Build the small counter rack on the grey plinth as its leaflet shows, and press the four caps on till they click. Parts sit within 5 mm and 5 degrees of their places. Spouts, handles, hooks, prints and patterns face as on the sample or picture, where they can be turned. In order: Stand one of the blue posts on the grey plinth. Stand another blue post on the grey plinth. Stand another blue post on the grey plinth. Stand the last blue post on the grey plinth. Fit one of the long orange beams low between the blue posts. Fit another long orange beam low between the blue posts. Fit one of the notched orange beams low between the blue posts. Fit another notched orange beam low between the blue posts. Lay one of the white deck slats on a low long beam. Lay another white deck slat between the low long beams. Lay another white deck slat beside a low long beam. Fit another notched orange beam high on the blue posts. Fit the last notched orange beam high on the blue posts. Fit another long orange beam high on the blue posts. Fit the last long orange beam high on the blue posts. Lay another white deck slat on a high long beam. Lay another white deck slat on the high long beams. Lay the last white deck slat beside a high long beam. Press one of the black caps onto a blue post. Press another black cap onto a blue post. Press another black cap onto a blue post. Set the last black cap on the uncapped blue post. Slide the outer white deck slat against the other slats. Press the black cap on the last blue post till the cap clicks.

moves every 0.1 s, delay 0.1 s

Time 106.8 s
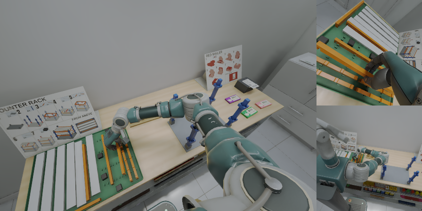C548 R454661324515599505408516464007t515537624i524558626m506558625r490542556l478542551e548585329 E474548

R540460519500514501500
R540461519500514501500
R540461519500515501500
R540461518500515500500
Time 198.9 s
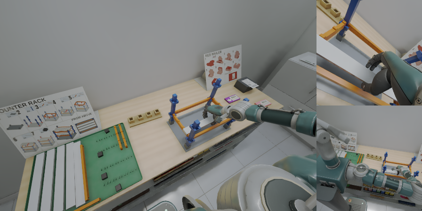C548 R581653358503600500455501590042t515519624i524576626m506575626r490543556l478542551e620556277 E474548

Rr500498506l501498505
R498499498r500499504l500499503
R498496499l500500503
R498492499r500500502l500500502
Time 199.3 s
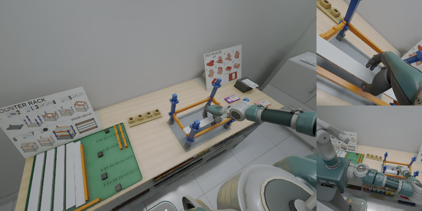C548 R581653358503600500455501589043t515518624i524576626m506577626r490540562l478540556e620556277 E474548

R498490499r500500502
R498488498r500500502l501500501
R498482498r500500502l501500501
R499477498r500500502
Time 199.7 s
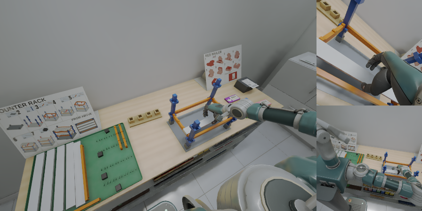C548 R581648358503600500455501589044t515518624i524576626m506577626r490540564l478540558e621555274 E474548

R499479499l500499501
R498485499
R499493499
hold
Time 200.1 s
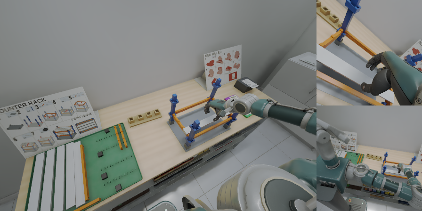C548 R581642358503600500455501589044t515518624i524576626m506577626r490540566l479539559e622555272 E474548

hold
hold
B500500505
B500499519
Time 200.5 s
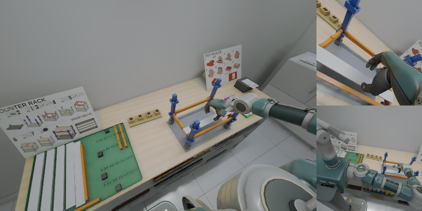C548 R581641358503600500455501589044t515518624i524576626m506577626r490540566l478539559e622555271 E474548

R498499499 B501498539
B502496554
B502496559
B501497552
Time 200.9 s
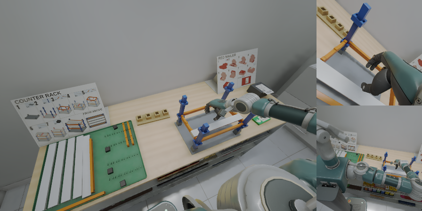C548 R581641358502600500455501589044t515518624i524576626m506577626r490540566l478539559e622555271 E474548

B501498536
hold
hold
hold
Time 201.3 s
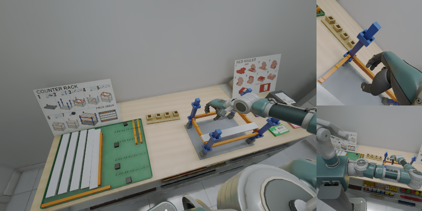C548 R581641358503600500455501589044t515518624i524576626m506577626r490540566l478539559e623555271 E474548

hold
hold
hold
R499499499
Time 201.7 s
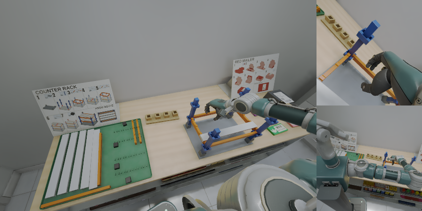C548 R581641358503600500455501589044t515518624i524576626m506577626r490540566l478539559e622555271 E474548

Re500505499
Re501510496
Re502514493
R499498499e502517493
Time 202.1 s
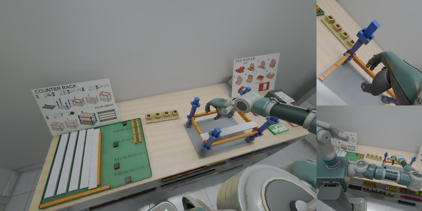C548 R581638358502600500455501589044t515518624i524576626m506577626r490540566l478539559e623555270 E474548

Re501519493
Re502518493
R499499498e501519494
Re501519494
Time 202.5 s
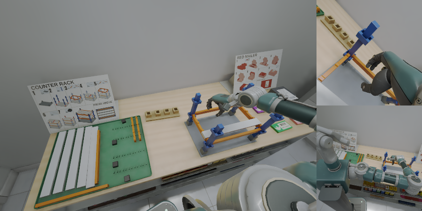C548 R581630358503600500455501589044t515518624i524576626m506577626r490540566l478539559e623555267 E474548

Re501516496
R498500499
R499501499e500506500
hold
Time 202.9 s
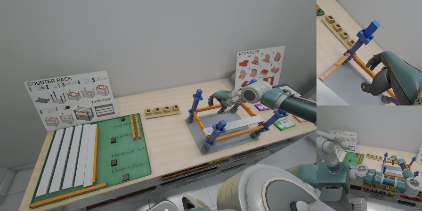C548 R581626358503600500455501589044t515518624i524576626m506577626r490540566l478539559e623554265 E474548

hold
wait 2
E501500
E512506
E526513
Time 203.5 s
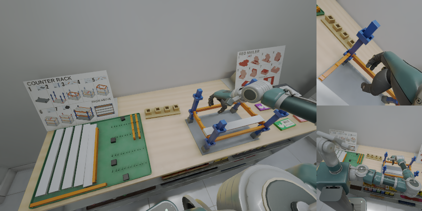C548 R581625358503600500455501590044t515518624i524576626m506577626r490540566l478539559e624555265 E474548

E534517
E527514
hold
hold
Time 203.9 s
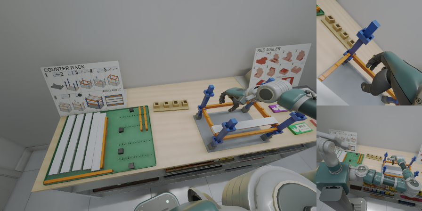C551 R594624350502600500465501594044t515518624i524576626m506577626r490540566l478539559e627554253 E480551

hold
hold
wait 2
R497493499t500497500i500503500m500502500
R495485498500499500500t500491500i500508500m500508500
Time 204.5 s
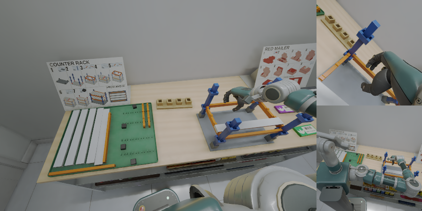C552 R596623348502600500467501594045t515517624i524577626m506577626r490540566l478539559e627553250 E481552

R492472498t500486500i500513500m500513500
R489461498500498500500i500511500m500511500
R486451498500497500500e500503498
R484447497500496500500
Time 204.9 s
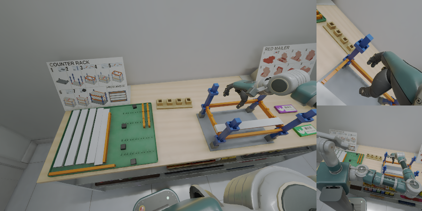C552 R593609348502600500465501594071t515504624i524590626m507590626r490540566l478539559e627553249 E481552

R482451496500496500500
R479461496500495500500
R473476496500494500500
R468490496500492500500
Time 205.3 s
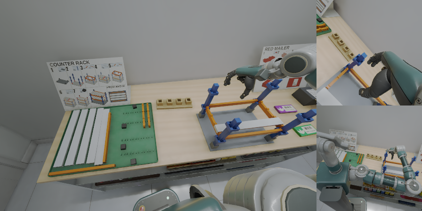C552 R585593347502600500458501591072t515503624i524590626m507590626r490540566l478539559e627553251 E481552

R460499495500490500500
R454503494500489500500
R450510494500488500500e498500522
R448517493499488501500e498501525
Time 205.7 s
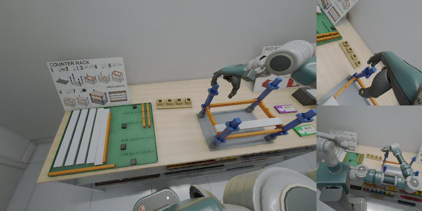C552 R570593345503600501447501585072t515503624i524590626m507590626r490540566l478539559e627553256 E481552

R447522493499487501500
R447523493500487501500
R447524492500487500500
R447524492500488500500
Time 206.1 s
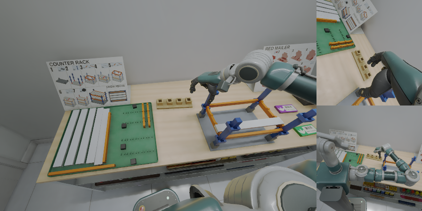C552 R549601342502600500433501574072t515503624i524590626m507590626r490540566l478539559e625552268 E481552

R447524492500488500500
R447524492500487501500e484503541
R447524492500487501500e480503543
R448524492500488500500e477504543
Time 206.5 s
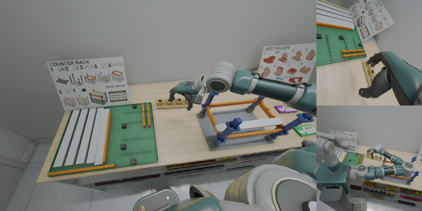C552 R528612339502600500420501561072t515503624i524590626m507590626r490540566l478539559e619554284 E481552

R448524492500488500500e472508543
R448523492500487501500e469509541
R447523491500487501500
R448523492500488500500
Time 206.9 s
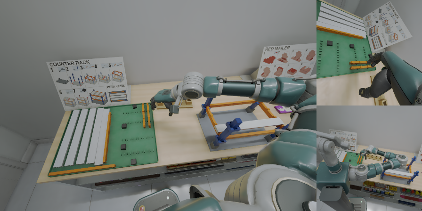C552 R505623336502600500410501544072t515503624i524590626m507590626r490540566l478539559e603557306 E481552

R448524492500488500500
R448523492500488501500
R448523491500487501500e456514528
R448523492501487500500e452513526
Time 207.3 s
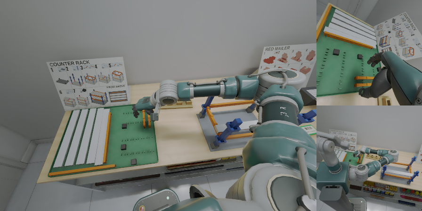C552 R486632333502600499404502529072t515503624i524590626m507590626r490540566l478539559e590563317 E481552

R447523492501488500500e451515522
R447523492500488500500e449516518
R448523492500488501500e449515514
R449523492500488501500
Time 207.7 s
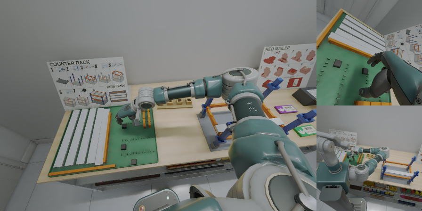C552 R463643330502600499400502509072t515503624i524590626m507590626r490540566l478539559e564570327 E481552

R449524492500488501500
R449523493500488500500
R452522493501488500500
R457518493501490500500
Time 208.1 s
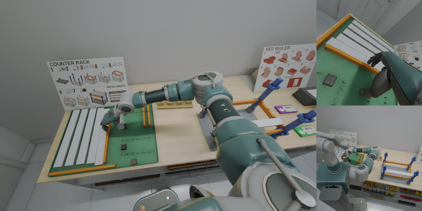C552 R445651328502600499400502494072t515503624i524590626m507590626r490540566l478539559e547575329 E481552

R469514494501493501500
R481508496500496501500
R492504498500498500500
hold
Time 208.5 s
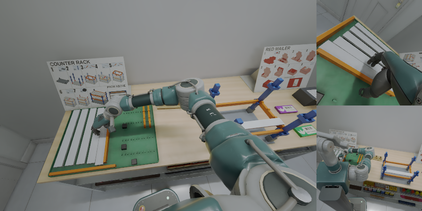C552 R434657326502600499401502484072t515503624i524590626m507590626r490540566l478539559e533581326 E481552

hold
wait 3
R501500499
hold
hold
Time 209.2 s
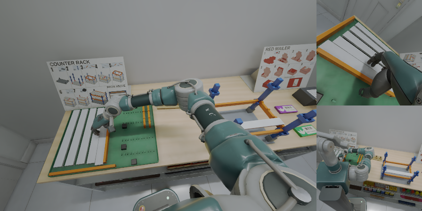C552 R434657326502600499401502484072t515503624i524590626m507590626r490540566l478539559e533581326 E481552

hold
R501507500e499501499
R503513501501500500500
R502514500
R501511499
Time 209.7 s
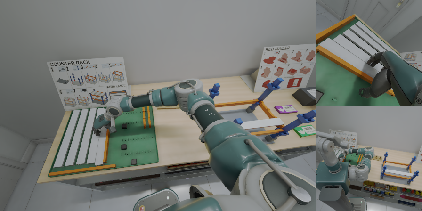C552 R435660327502600500401502484072t515503624i524590626m507590626r490540566l478539559e533581326 E481552

R499508499
R500506499
R502505499m500501500
R505505499
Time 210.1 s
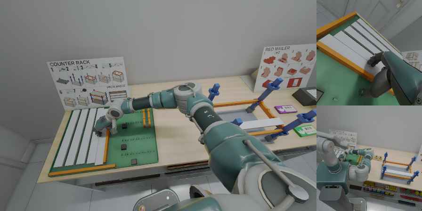C552 R435663327501600500401501484072t515503624i524590626m507590625r490540566l478539559e532584325 E481552

R509505500
R512504500m499500500
R513504500
R512504500m499497501
